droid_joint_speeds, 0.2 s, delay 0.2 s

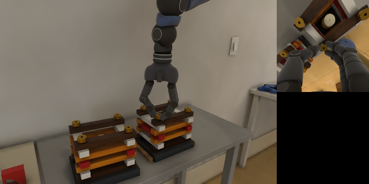R joints 120 34 -121 125 -65 12 -30, 619 -140 181, 1 1 -100, -88 -47 -1, 13, tips 0 -19 176, 15 17 178, -15 16 177. Torso joints 631. Base. Camera 261 379 456, 63 -72 -31, -75 -66 2

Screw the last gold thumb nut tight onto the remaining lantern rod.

[-0.06, 0.06, 0.08, -0.01, -0.07, 0.02, 1.74, 1.00, 0.000, 0.000, 0.000, 0.000, -0.005, -0.001, 0.000, 0.000, 0.000, 0.001, 0.000, 0.000, 0.00]
